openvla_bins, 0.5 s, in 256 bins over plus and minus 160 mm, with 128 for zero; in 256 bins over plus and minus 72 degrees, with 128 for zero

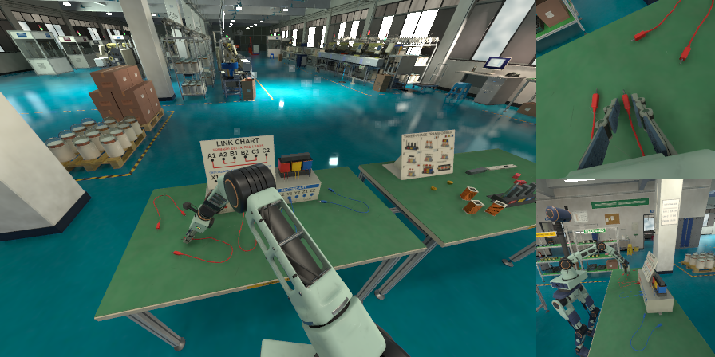R -369 268 830, -58 65 48, -1 -60 80, 28. Base. Camera 751, 0 -79 -61

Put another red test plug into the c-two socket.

129 135 133 128 128 128 51 128 128 128
